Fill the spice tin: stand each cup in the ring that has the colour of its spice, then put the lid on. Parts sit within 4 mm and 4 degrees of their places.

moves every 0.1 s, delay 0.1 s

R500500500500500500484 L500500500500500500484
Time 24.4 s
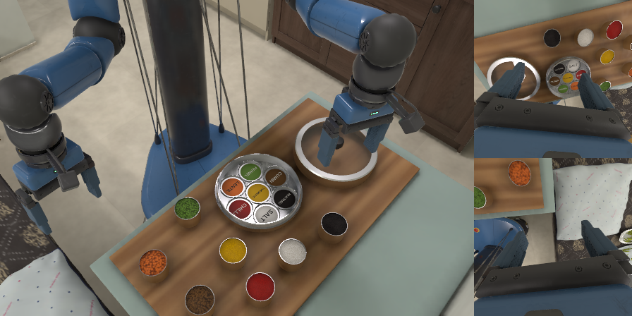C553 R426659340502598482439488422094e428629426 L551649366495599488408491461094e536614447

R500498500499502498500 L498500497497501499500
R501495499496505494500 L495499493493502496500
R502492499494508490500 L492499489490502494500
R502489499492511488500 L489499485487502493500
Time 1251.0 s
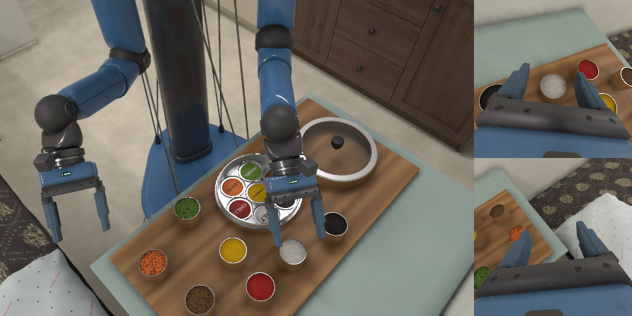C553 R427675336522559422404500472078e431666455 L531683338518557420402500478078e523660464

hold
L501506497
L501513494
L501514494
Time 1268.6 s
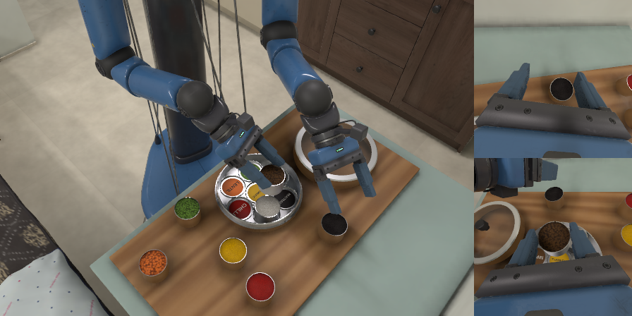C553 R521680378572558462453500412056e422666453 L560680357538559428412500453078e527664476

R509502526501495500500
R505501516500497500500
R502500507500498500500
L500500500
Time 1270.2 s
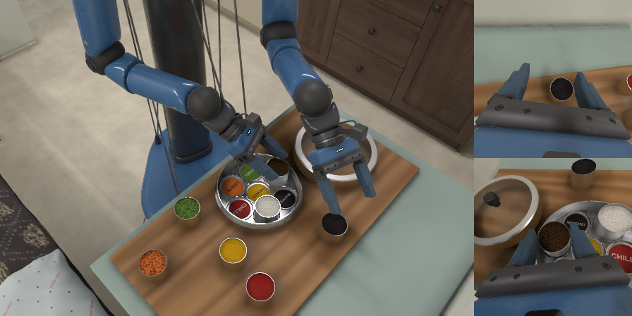C553 R525694390575558468461500408056e416665456 L560680357538559428412500453078e527664476

hold
hold
hold
hold
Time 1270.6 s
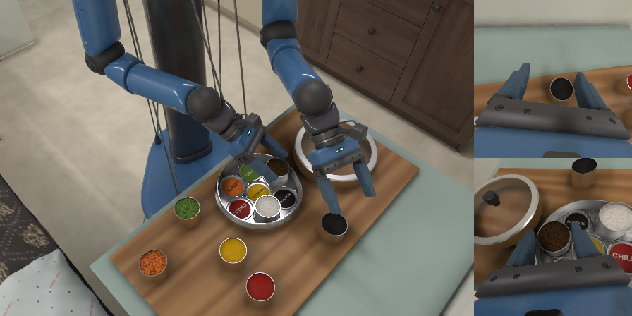C553 R525694390575558468461500408061e416665456 L560680357538559428412500453078e527664476

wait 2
R499491500 L495504500500502500500
R499482498500500500517 L490508499500504500500
R495476491500502500500 L485512498500506500500
R490474483500503500500 L482514498500507500500
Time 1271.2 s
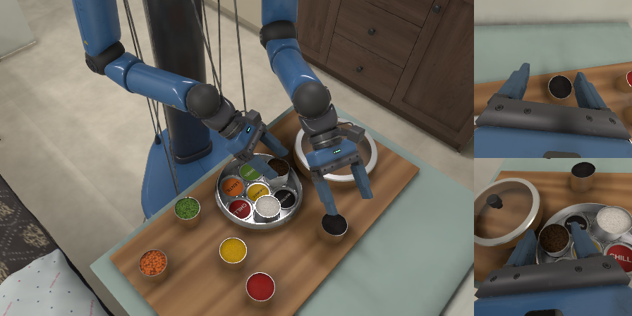C553 R525691390575558468461500408061e416665455 L558682357536559427410500456078e527664477

R484480471500504500500 L486513499500505500500
R479488462500505500500 L491508500500503500500
R475495458500506501500 L496503500500502500500
R475499457500506501500
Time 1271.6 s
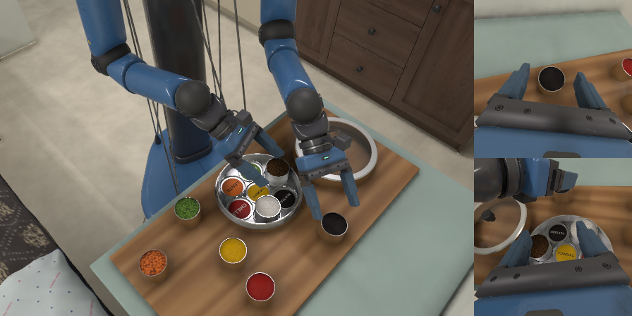C553 R518682378573558464455501411078e421666455 L552687356530559425407500463078e526664479

R475502457500506501500
R475504457500506501500
R475505457500505500500
R476506458500505500500
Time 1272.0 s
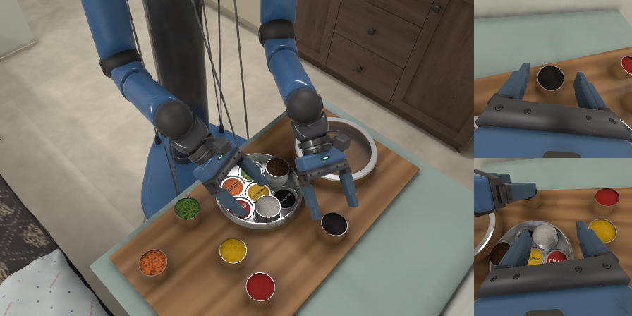C553 R508683359569559458448500415078e427666450 L552687356529559425407500464078e526664479

R478508464500506501500
R482508471500506501500
R488506480500504501500
R493503487500503500500
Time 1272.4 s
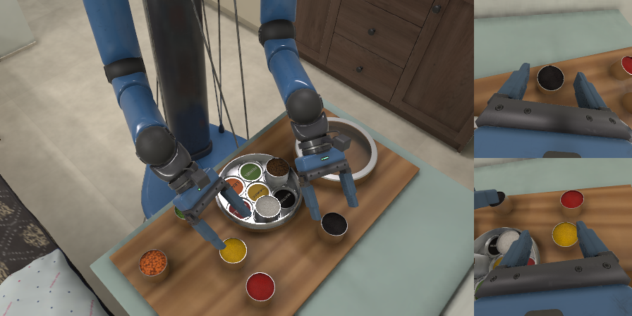C553 R498686343565559453441500419078e430667443 L552687356529559425407500464078e526664479

R496502495500502500500
hold
R500500500
hold
